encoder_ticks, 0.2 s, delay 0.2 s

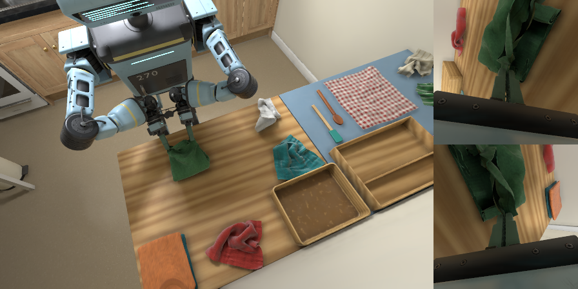R joints 114 14 -133 139 17 -99 54, 379 -85 870, 78 7 -62, 62 -11 78, 3. L joints 107 10 -124 133 19 -102 47, 380 35 869, 78 -8 -62, -62 -10 -78, 4. Torso joints 435. Base. Camera 888 6 1704, -45 13 -88, 37 93 -5
3342,2204,536,3632,2238,918,2668,3,3266,2159,638,3564,2262,884,2587,4,435,0,0,2048

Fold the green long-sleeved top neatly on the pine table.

3296,2175,498,3595,2185,881,2683,0,3233,2125,588,3529,2208,854,2616,6,436,0,0,2048
